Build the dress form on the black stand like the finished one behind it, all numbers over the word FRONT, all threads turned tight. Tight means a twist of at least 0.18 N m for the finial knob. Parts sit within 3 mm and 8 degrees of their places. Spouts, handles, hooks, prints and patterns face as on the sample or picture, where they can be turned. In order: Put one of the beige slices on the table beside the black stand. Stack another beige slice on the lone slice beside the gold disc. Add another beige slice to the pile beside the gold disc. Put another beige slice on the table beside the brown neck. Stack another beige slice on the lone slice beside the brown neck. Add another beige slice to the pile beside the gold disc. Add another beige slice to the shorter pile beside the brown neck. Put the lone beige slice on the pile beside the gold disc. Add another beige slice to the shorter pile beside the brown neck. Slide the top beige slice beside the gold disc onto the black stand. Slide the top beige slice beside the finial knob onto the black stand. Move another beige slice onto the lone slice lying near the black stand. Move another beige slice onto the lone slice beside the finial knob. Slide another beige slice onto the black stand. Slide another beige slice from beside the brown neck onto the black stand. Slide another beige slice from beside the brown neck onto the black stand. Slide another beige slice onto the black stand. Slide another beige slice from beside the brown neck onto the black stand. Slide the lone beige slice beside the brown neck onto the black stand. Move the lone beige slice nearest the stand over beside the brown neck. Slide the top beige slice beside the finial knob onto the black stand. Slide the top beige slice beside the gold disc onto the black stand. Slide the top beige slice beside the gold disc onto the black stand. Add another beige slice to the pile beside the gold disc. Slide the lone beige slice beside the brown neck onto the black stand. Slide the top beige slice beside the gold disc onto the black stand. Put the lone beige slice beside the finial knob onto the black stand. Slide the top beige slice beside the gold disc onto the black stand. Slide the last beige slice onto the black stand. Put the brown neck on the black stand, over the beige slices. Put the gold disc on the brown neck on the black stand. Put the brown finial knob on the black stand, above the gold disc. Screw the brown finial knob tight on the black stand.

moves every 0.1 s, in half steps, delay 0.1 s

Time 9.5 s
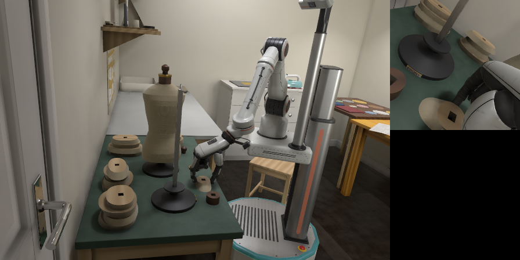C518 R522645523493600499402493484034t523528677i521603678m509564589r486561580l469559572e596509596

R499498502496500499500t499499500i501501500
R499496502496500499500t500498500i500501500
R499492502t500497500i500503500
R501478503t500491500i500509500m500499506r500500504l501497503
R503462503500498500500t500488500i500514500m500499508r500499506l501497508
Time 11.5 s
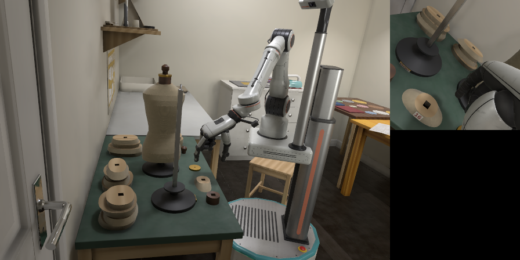C518 R528626533493600507404495473069t521505677i521628678m509562605r486557594l470555585e607499611

B489545500
B487552500
B486559500
B485562500
B485565500
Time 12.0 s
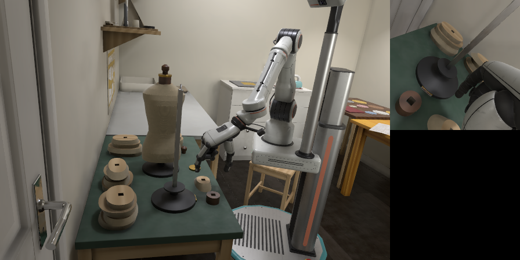C518 R529626510493599507404495473069t521505677i521628678m509562605r486557594l470555585e608499585

B485566500
B485563500
B485561500
B487555500
B488549500
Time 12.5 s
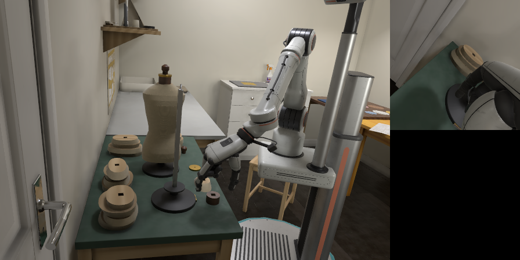C518 R530626471493599507404495473069t521505677i521628678m509562605r486557594l470555585e609499549

B490540500
B492531500
B495521500
B498510500
hold
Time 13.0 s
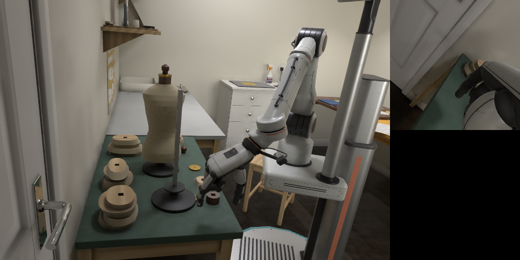C518 R530626450493599508404495473069t521505677i521628678m509562605r486557594l470555585e609499529

hold
hold
hold
hold
hold
